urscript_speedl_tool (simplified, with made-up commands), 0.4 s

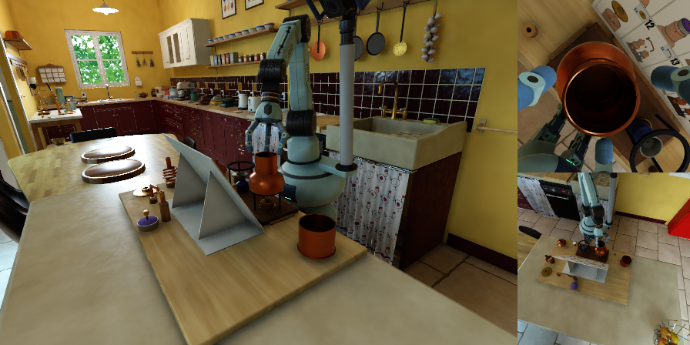R 14 236 866, -13 95 -28, -83 5 56, 88, tips 0 -52 146, 45 26 146, -45 26 147. Base. Camera 477, -1 34 94, 100 4 0

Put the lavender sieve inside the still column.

speedl(in_tool([0.103, 0.048, -0.096, -0.01, -0.01, -0.03]), a=5)
rq_move(150)
set_thumb([0.000, 0.045, 0.000])
set_index([-0.035, -0.021, 0.000])
set_middle([0.035, -0.020, 0.000])
set_base([0.000, 0.000, 0.000])
